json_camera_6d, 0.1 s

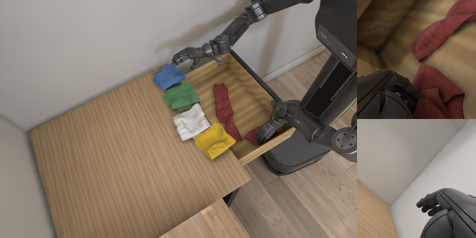R 20 -238 1110, -63 55 55, -72 -14 -68, 81, tips 13 -10 103, 18 89 104, 4 89 105, -10 90 102, -23 87 86. L 415 79 1177, 31 45 84, 86 -50 -5, 31, tips 13 -17 104, 18 -62 105, 3 -61 105, -10 -62 102, -23 -64 92. Base. Camera 1802, -9 -48 -87
{"right": {"position": [0.020, -0.238, 1.110], "rotation": [0.299, 0.822, -0.485, -0.721, -0.139, -0.679], "gripper": 0.081, "thumb": [0.013, -0.010, 0.103], "index": [0.018, 0.089, 0.104], "middle": [0.004, 0.089, 0.105], "ring": [-0.010, 0.090, 0.102], "little": [-0.023, 0.087, 0.086]}, "left": {"position": [0.415, 0.079, 1.177], "rotation": [-0.399, -0.736, 0.546, 0.863, -0.503, -0.048], "gripper": 0.031, "thumb": [0.013, -0.017, 0.104], "index": [0.018, -0.062, 0.105], "middle": [0.003, -0.061, 0.105], "ring": [-0.010, -0.062, 0.102], "little": [-0.023, -0.064, 0.092]}, "base": [0.000, 0.000, 0.000]}

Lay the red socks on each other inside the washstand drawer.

{"right": {"position": [0.020, -0.238, 1.110], "rotation": [0.299, 0.821, -0.486, -0.721, -0.139, -0.679], "gripper": 0.081, "thumb": [0.013, -0.010, 0.103], "index": [0.018, 0.089, 0.104], "middle": [0.004, 0.089, 0.105], "ring": [-0.010, 0.091, 0.102], "little": [-0.024, 0.087, 0.086]}, "left": {"position": [0.416, 0.078, 1.178], "rotation": [-0.399, -0.737, 0.546, 0.863, -0.503, -0.047], "gripper": 0.028, "thumb": [0.013, -0.019, 0.104], "index": [0.018, -0.061, 0.105], "middle": [0.003, -0.060, 0.105], "ring": [-0.010, -0.056, 0.102], "little": [-0.023, -0.058, 0.092]}, "base": [0.000, 0.000, 0.000]}
